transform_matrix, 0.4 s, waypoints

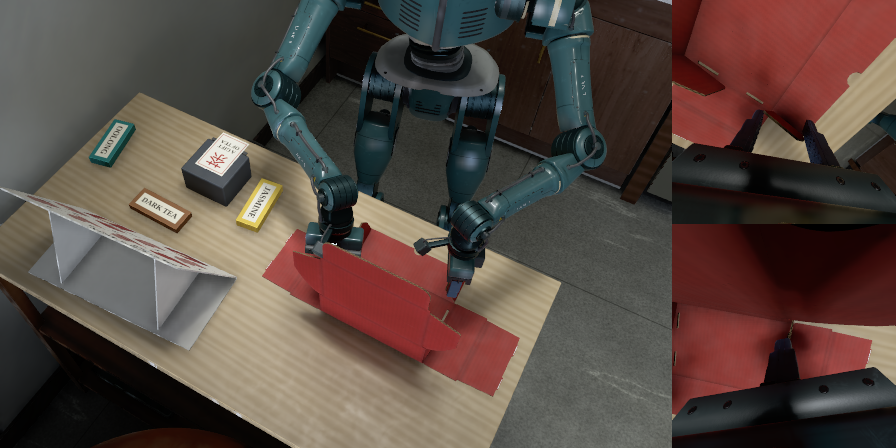R 601 -108 85, 34 3 -94, 12 -99 1, 0. L 530 136 69, 1 -2 -100, -99 -11 -1, 56. Base. Camera 1303 65 1314, -56 -13 -82, -25 97 1
right matrix: 0.934 0.120 0.336 0.601 0.116 -0.993 0.032 -0.108 0.338 0.010 -0.941 0.085; gripper: 0.000
left matrix: 0.113 -0.994 0.008 0.530 -0.993 -0.114 -0.018 0.136 0.018 -0.006 -1.000 0.069; gripper: 0.056
base: 0.000 0.000 0.000

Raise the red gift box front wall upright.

right matrix: 0.935 0.119 0.334 0.602 0.115 -0.993 0.030 -0.109 0.335 0.011 -0.942 0.082
left matrix: 0.087 -0.996 0.006 0.531 -0.996 -0.088 -0.017 0.138 0.018 -0.005 -1.000 0.101; gripper: 0.094
